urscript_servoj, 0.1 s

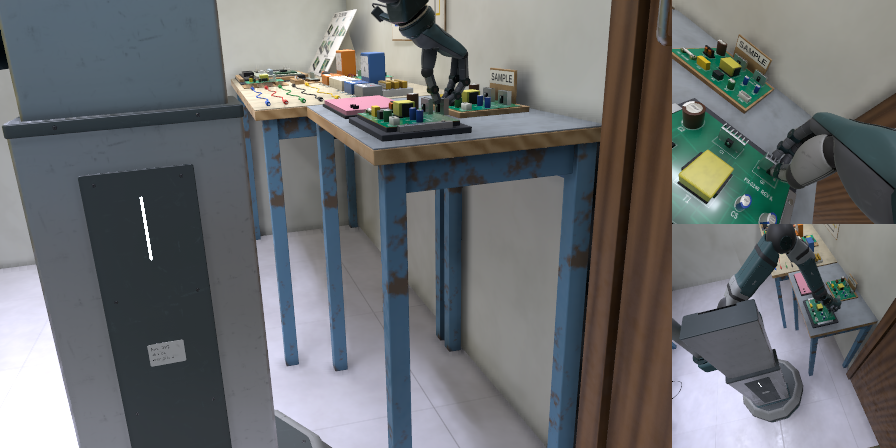R joints 83 42 115 -14 12, 152 -534 861, 12 2 -99, -3 -100 -2, 5, tips 14 38 124, 23 57 125, 6 58 125. Torso joints 673. Base. Camera -891 -63 993, 92 -22 -31, -25 -97 -6
servoj([1.4405, 0.7401, 2.0091, -0.2432, 0.2054])
rq_move(242)
set_thumb([0.014, 0.038, 0.124])
set_index([0.023, 0.057, 0.125])
set_middle([0.006, 0.058, 0.125])
set_torso([0.673])
set_base([0.000, 0.000, 0.0000])

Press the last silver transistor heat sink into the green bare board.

servoj([1.4436, 0.7435, 2.0115, -0.2518, 0.2343])
rq_move(255)
set_thumb([0.016, 0.055, 0.117])
set_index([0.022, 0.048, 0.122])
set_middle([0.006, 0.049, 0.121])
set_base([0.000, 0.000, -0.0003])
